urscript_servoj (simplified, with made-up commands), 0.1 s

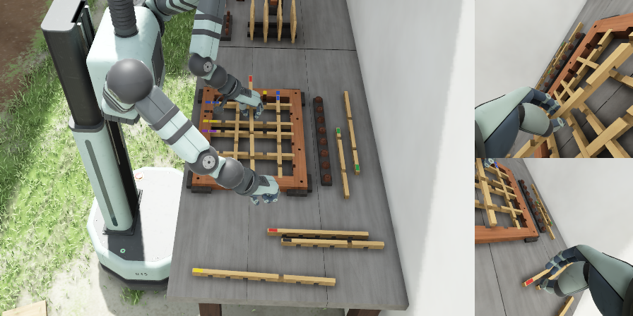R joints 165 33 -33 113 -19 -20 -61, 441 -396 151, 1 2 -100, 90 43 1, 17, tips 12 24 105, 20 54 106, 5 54 106, -9 34 56. L joints 129 -17 61 117 72 8 41, 408 -17 86, 6 15 -99, -100 -6 -7, 7, tips 12 -30 104, 20 -50 105, 5 -50 105, -8 -36 47. Torso joints 636. Base. Camera 397 -1126 1160, -2 65 -76, 100 4 1
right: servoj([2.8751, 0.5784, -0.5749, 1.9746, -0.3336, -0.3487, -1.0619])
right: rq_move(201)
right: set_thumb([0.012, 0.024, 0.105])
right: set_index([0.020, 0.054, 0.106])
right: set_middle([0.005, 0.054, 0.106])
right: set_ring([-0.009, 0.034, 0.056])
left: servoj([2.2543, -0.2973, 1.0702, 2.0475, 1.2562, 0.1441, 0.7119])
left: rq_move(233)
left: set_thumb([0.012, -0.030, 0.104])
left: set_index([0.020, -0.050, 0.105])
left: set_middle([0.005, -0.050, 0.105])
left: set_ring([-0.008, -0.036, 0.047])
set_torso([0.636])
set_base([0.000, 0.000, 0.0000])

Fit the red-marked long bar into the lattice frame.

right: servoj([2.8716, 0.5792, -0.5724, 1.9759, -0.3331, -0.3447, -1.0624])
right: set_ring([-0.009, 0.034, 0.055])
left: servoj([2.2105, -0.3109, 1.0600, 2.0370, 1.2809, 0.1738, 0.7302])
left: rq_move(255)
left: set_thumb([0.013, -0.047, 0.097])
left: set_index([0.018, -0.041, 0.102])
left: set_middle([0.005, -0.042, 0.101])
set_torso([0.637])
